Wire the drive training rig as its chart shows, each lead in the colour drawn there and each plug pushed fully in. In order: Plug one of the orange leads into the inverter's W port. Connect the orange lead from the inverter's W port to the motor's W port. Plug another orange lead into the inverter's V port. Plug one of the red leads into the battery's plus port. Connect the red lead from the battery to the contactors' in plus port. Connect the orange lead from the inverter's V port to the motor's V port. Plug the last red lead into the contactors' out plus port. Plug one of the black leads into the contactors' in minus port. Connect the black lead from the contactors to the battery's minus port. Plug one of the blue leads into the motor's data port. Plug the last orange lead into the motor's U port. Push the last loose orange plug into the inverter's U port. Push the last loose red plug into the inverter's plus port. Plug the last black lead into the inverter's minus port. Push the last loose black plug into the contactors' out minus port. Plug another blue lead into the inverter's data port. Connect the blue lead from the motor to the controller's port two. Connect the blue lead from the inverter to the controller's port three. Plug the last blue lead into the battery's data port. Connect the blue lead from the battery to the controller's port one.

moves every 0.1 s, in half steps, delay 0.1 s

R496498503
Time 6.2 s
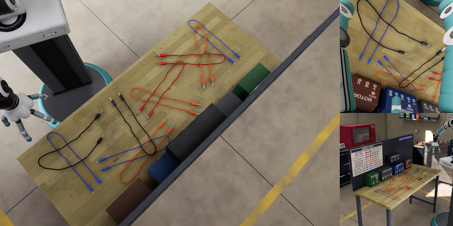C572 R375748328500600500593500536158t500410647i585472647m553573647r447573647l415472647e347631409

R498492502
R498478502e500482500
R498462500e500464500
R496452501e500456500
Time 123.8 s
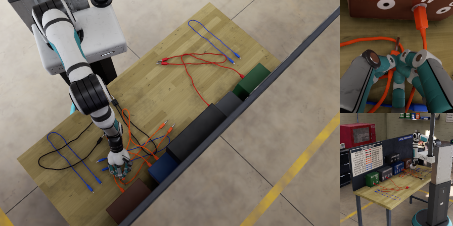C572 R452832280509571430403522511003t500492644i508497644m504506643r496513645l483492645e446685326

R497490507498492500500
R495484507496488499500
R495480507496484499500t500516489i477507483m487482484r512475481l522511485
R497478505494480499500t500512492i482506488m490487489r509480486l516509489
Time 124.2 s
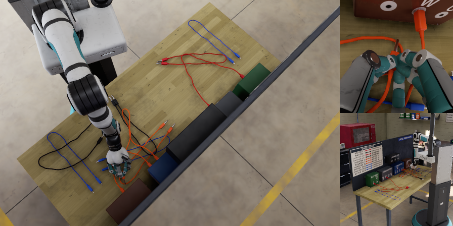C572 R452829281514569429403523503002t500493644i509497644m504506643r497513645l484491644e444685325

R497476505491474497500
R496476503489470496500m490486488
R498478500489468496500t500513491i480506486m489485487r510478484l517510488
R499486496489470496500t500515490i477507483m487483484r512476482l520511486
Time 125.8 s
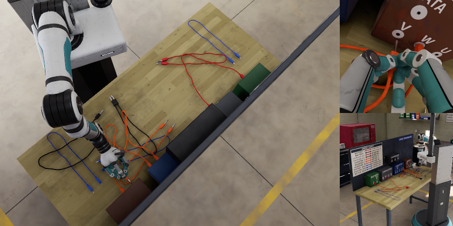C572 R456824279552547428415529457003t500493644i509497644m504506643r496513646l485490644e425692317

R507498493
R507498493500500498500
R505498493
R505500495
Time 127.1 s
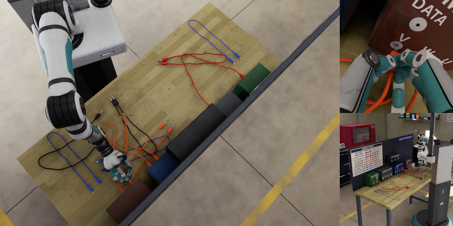C572 R460824275554543428416531455002t500493644i509497644m504506643r496513646l485490644e426695317

R514498484t500514490i477507483m488483484r512476481l519512486
R514498484t500516489i475508481m486481482r514474479l522512484
R517496479t500517488i474508479m486480481r514473477l523513483
R521496476
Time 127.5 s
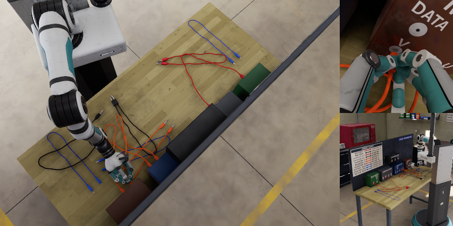C572 R461824273554544428416531456002t500493644i509497644m504506643r496513645l485491644e428695317

hold
R510498488
hold
hold
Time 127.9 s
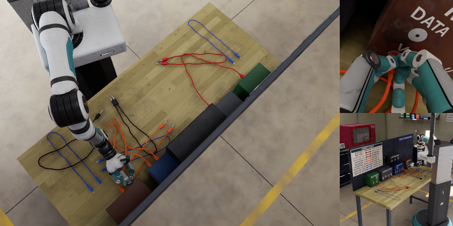C572 R463824271554544428416531456002t500494643i509498644m504506643r496513645l486491644e429695318

R505498493t500513490i477507482m488483484r513476480l519511485
R502496498t500498497i493502493m498496494r503490491l507506494
R500496500t500482502i513495501m510513502r491507500l491501501
R498496502t500478503i520493502m514519504r487513501l485499503
R491494507t500481504i518495503r486513503l484499504
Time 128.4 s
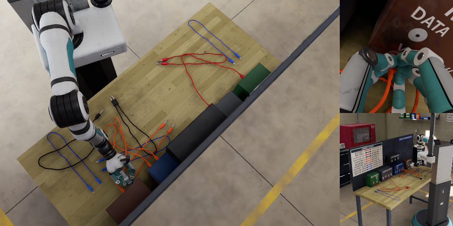C572 R463824271554544428416531455009t500488643i512496643m506508642r495515644l484491643e429695317

R486492514r487511502
R484486517r494503501l496500501
R481482519r499499500l501500500
R475472522l501500500
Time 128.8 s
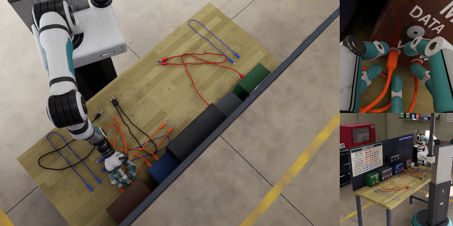C572 R461823274554543428416531455047t500469647i529491646m518525647r480528647l469490647e427694317

R472464527r502498500l501500500
R474458526
R477460524
R486476514
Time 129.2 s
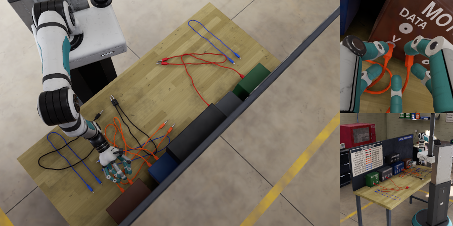C572 R455816279554543428416531455046t500469647i529491646m519525647r482525647l470491647e423687317

R495492505
hold
hold
hold
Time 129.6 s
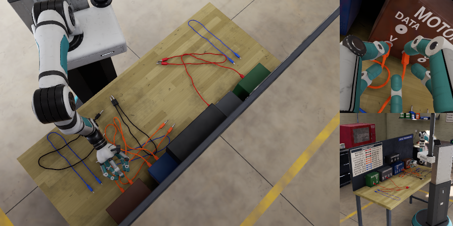C572 R454813281554543428416531455046t500469647i529491646m519525647r482525647l470491647e421684317

hold
R491496507500494500500
R486492516500488502500
R484488525500480502500
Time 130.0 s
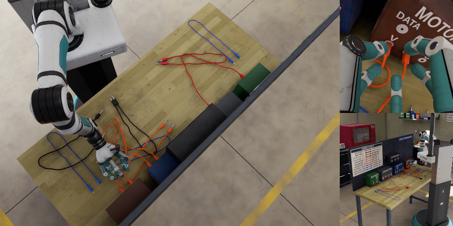C572 R453812282556543430417531453046t500469647i529491646m519525647r482525647l470491647e420684317

R487486532502474502500
R488484540502470502500
R491486548502466502500
R496486553502464502500
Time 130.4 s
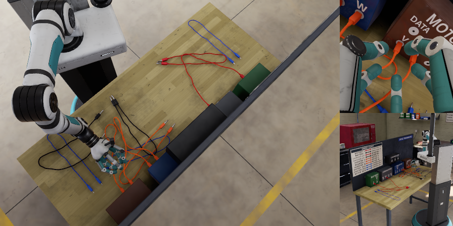C572 R451810290568545443428530438046t500469647i529491646m519525647r482525647l470491647e410680317

R501486555502464502500
R505488556503462504500
R509490555501462504500
R511490557500464502500
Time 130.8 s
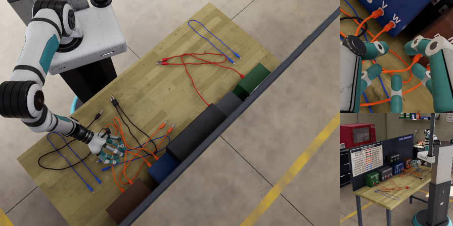C572 R452807302580548464447529420046t500469647i529491646m519525647r482525647l470491647e402676317

R511490557502464502500
R513490557503462504500
R515492558501462504500
R517494558501464504500
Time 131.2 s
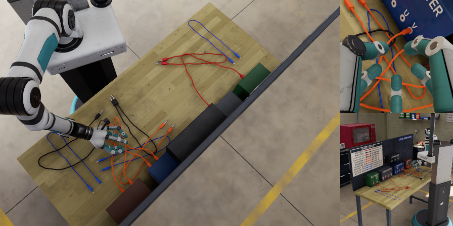C572 R455805315586550488470529409046t500469647i529491646m519525647r482525647l470491647e401673319

R519492558501464504500
R520492560500464502500
R520494560498464502500
R519496558499464504500
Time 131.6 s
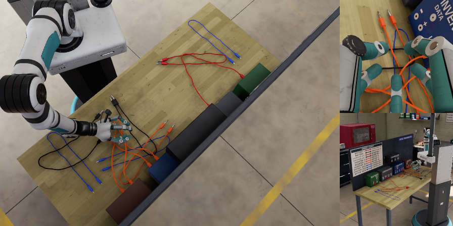C572 R459804329585552511495528404046t500469647i529491646m519525647r482525647l470491647e405670319

R522494559499462504500
R524494559500462502500
R524496559500464502500
R524496559498464502500
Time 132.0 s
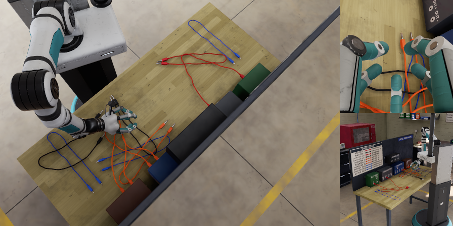C572 R464804342577555534522528406046t500469647i529491646m519525647r482525647l470491647e415668321

R524496559498464502500
R524496559498464502500
R525498559496464503500
R525498559496464503500
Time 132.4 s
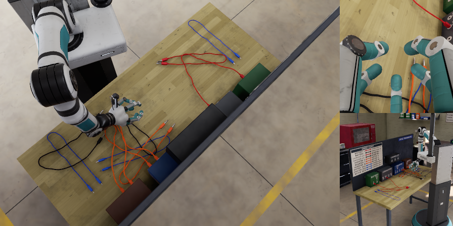C572 R470803356563557552546527415046t500469647i529491646m519525647r482525647l470491647e427666324

R525498559498464502500
R525498557498464502500
R525500557498464500500
R525500557496464501500
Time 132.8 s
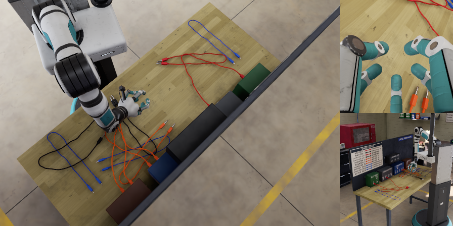C572 R475803369545559567567526431046t500469647i529491646m519525647r482525647l470491647e442665331

R525500559496464501500
R525500559498464500500
R525502557498466500500
R525502557496466501500
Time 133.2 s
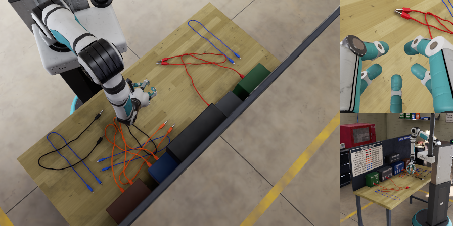C572 R481804382525561575584526451046t500469647i529491646m519525647r482525647l470491647e457664341

R525502557496464501500
R527504554496464501500
R525504555498464500500
R525506555498464498500
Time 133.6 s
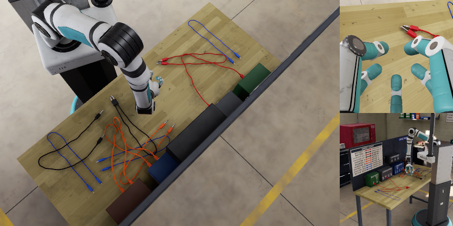C572 R487805395503563577594525475046t500469647i529491646m519525647r482525647l470491647e469665354

R527506554498464498500
R525506555496464499500
R525508555496466499500
R525510553498466498500
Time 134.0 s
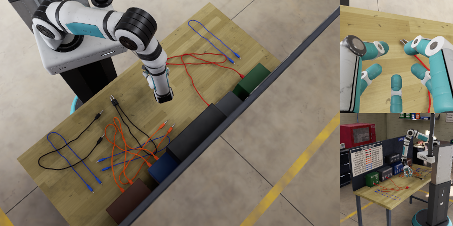C572 R492807407482565573597524502046t500469647i529491646m519525647r482525647l470491647e479667368

R524512551498464498500
R522514549497464496500
R522514547497464496500
R521516545498464498500
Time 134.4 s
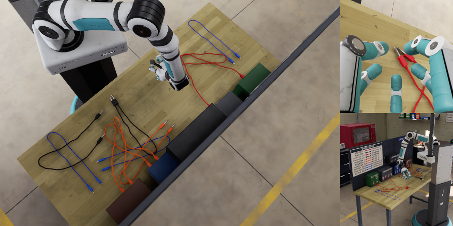C572 R497810417464567565593523528046t500469647i529491646m519525647r482525647l470491647e485671383

R521518543497464496500
R518522540497466496500
R516526536497466496500
R513528528498468498500
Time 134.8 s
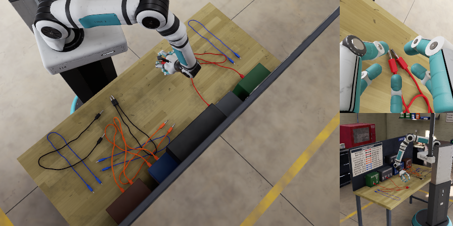C572 R502815426449569551583523552046t500469647i529491646m519525647r482525647l470491647e490678395

R507526521498472498500
R504524512499478496500
R501520506500484498500
R498510502
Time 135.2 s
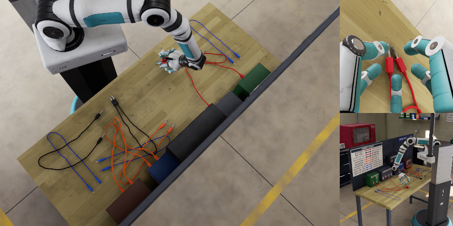C572 R504821430441571539571522567046t500469647i529491646m519525647r482525647l470491647e492686404

hold
R498498498500500498500
hold
R498500502
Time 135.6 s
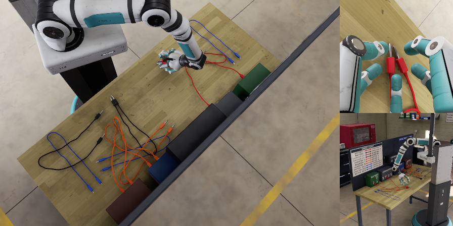C572 R503822430440571538570522568046t500469647i529491646m519525647r482525647l470491647e492688405

R498506512500492500500
R497512521500484500500
R498520523500482500500
R497524517502484498500
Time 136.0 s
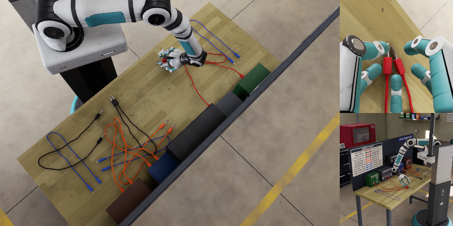C572 R504824433438571533564522574046t500469647i529491646m519525647r482525647l470491647e492690408

R495524509502490498500
R496522503500496500500
R498516500
R498514500
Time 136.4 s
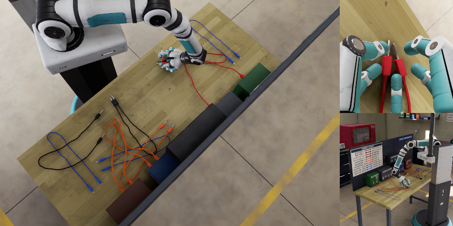C572 R503830434436571529559522578045t500469647i529491646m519525647r483524646l470491647e493696411

R500506500
hold
Rt500502500i499500500m499499500r500499501l500502501
Rt500506500i496501500m497496500r502496501l503503501
Rt500509500i492502500m495493500r504494500l506503500
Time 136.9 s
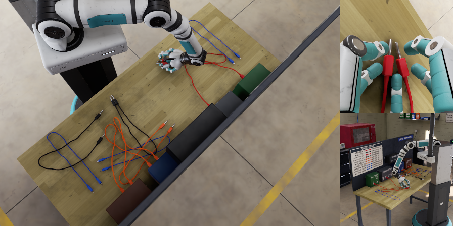C572 R503831434436571529559522578043t500470647i529491646m518525647r484523646l473490646e493698411

Rt500511500i490503500m493491500r505492500l509504500
Rt500511500i489504500m493491500r506491500l510504500
Rt500511500i489504500m493490500r507489500l499500500
Rt500506500i495502500m496495500r503493499
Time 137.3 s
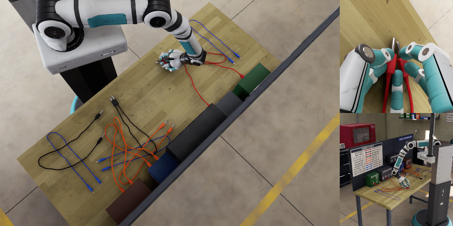C572 R503831434436571529559522578021t500483647i518494647m511515647r489518648l480491648e493698411

Rt500504499i495502499m496495499r503492498
Rt500503498i496501498m497496497r503492496l509506497
Rt500510494i486504492m492488491r509485490l520509491
Rt500516489i478507484m486481483r514478482l529512483
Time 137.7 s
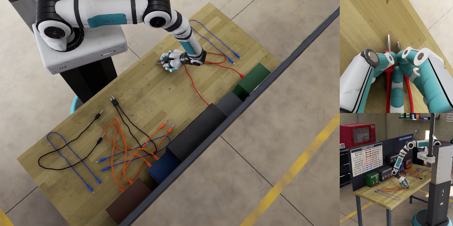C572 R503831434436571529559522578008t500489646i512496646m507509646r494512647l479490647e493698411

Rt500519486i473509478m483478478r516473475l532515477
Rm485480480
Rt500511492i481506486m490487488r511477483l521511485
Rt500510494i483506488m491489490r509479485l519511487
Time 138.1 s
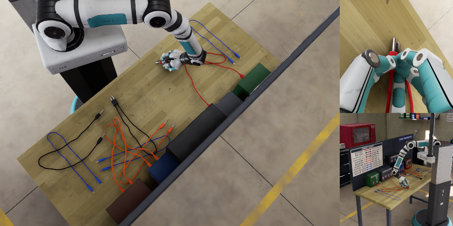C572 R503831434436571529559522578001t500494643i510497644m504505642r497513646l485491646e493698411

hold
hold
hold
R496496499504502497500
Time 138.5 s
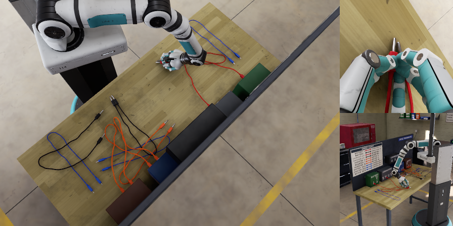C572 R503831434436571529559522578001t500493643i510497644m504505642r497513646l485491646e493698411

R496492499505506495500
R498486498509508493500
R498482498511510490500m491488490
R495480497512516488500
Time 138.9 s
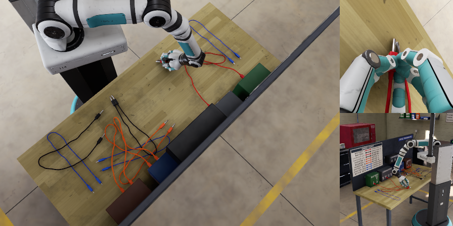C572 R503829434440572536563515576001t500493643i510497644m504505642r497513646l485491646e493695409

R493478495516518483500
R491478493517520479500
R491476493514522475500
R489476492510522472500
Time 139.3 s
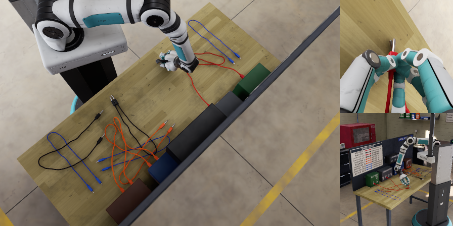C572 R502825434456574552575497567001t500493643i510497644m504505642r497513646l485491646e492685403

R489478492504520471500
R487480492495516470500
R487482492489510467500
R487484492483504468500
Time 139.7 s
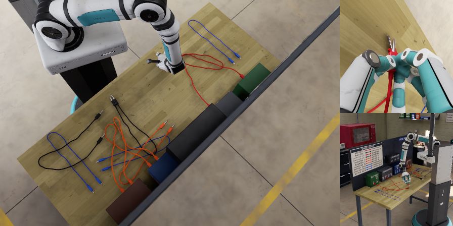C572 R501821432482581556580479556001t500493643i510497644m504505642r497513646l485491646e488673398

R487486494478498473500
R487488494474494476500
R487490494472490478500
R487492494471486482500
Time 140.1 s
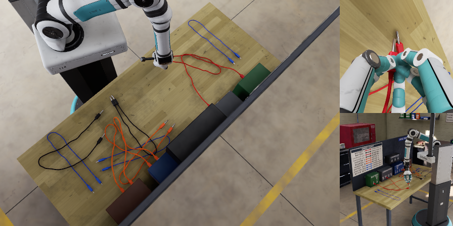C572 R499819430498591541574474562001t500493643i510497644m504505642r497513646l485491646e484662403

R489494496469484485500
R489494496470482489500
R489494494468482491500
R489496494468480493500
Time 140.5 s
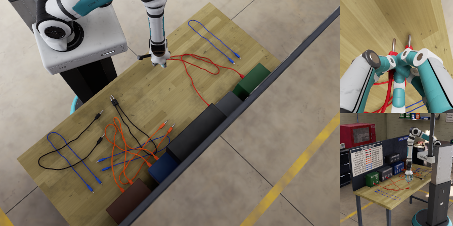C572 R498818428505598519563482576001t500493643i510497644m504505642r497513646l485491646e480656412

R487498494469480497500
R489500494470482501500
R491502493468482503500
R489502492469484509500
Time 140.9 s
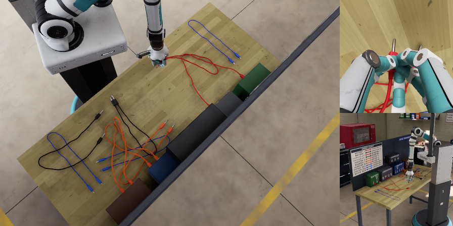C572 R496818426505600496551501586001t500493643i510497644m504505642r497513646l485491646e477654422

R487502492470486515500
R491506491473490520500
R490508489478494526500
R490508489485500531500
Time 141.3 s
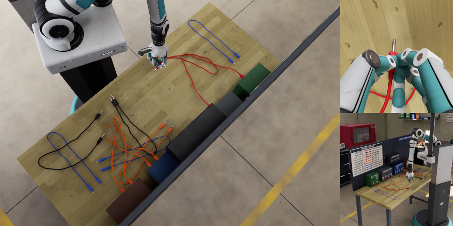C572 R493819423493597475540526588001t500493643i510497644m504505642r497513646l485491646e477658430

R490510489491506534500
R492512489501510532500
R494512491507514531500
R494512491511516531500
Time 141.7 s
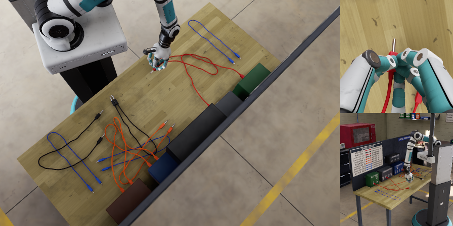C572 R491821421469591472537539585001t500493643i510497644m504505642r497513646l485491646e481666430

R496514490517518530500
R496514490520520525500
R496514490522520523500
R497516492524520521500r510478485
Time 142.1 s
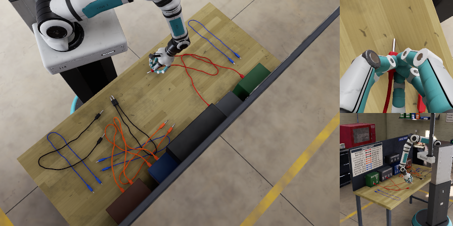C572 R490824420447584489540536584001t500493643i510497644m504505642r497513646l485491646e487675421

R497518492523520519500
R497518492523518515500
R497516494520514513500
R497512496518512509500
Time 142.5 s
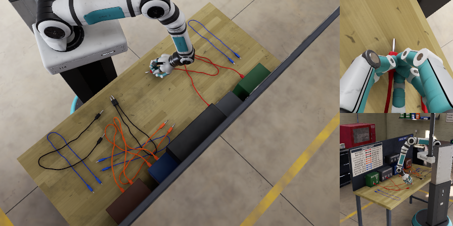C572 R489828419436576512548527583001t500494643i510497644m504505642r497513646l485491646e491684410

R498510498513510504500
R498508498509506503500
R498504498507504503500
R496502501
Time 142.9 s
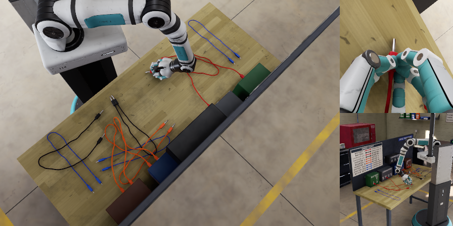C572 R489830419434571523552522583001t500494643i510497644m504505642r497513646l485491646e492690405

hold
R498498500
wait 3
Rt500508494i484505489m493490491r509481486l517510488
Rt500496499i497501495m500501498r502492493l506506494
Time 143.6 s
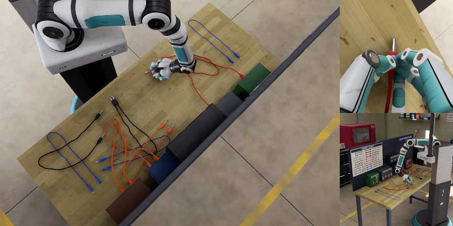C572 R489830419434571523552522582001t500494643i510497644m504505642r497513646l485491646e492691404

Rt500482502i512496501m510514503r491506499l492501499
Rt500480503i518494502m514520505r487512501l486499501
Rt500481503i516495503r486512501l485499502
Rr489509501l489499502
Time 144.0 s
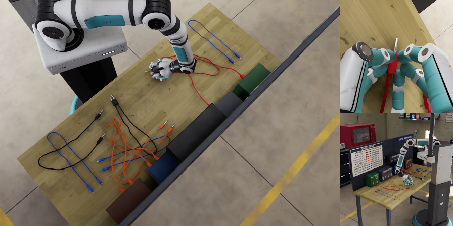C572 R489830419434571523552522582024t500479645i519493645m511515644r490519645l479491645e492691404

Rr495503501l496500501
Rr499500500
Rl501500500
Rr501499500
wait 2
R498500500500490500500
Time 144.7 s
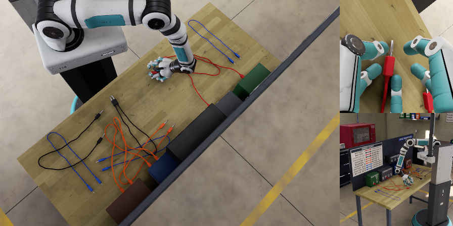C572 R489830419434571523552522582046t500469646i529490647m518525647r481526647l470490647e492691404

R498502500500480500500
R496502501500476500500
R496502501500476500500
R496502501500478500500
